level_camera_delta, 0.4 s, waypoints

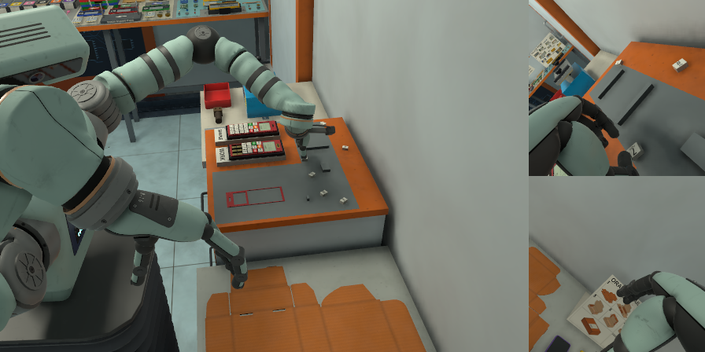R -91 359 318, 0 100 0, 100 0 3, 81, tips 13 -10 103, 18 89 104, 3 90 105. L 77 722 1060, 5 100 0, 0 0 -100, 11, tips 15 -23 91, 15 -56 92, 6 -37 62. Base. Camera 1666, -2 60 80, 100 4 0

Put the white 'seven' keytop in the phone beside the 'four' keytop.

R500500500 L502520500500500500501t500500501i500500500m500500499 B500500500
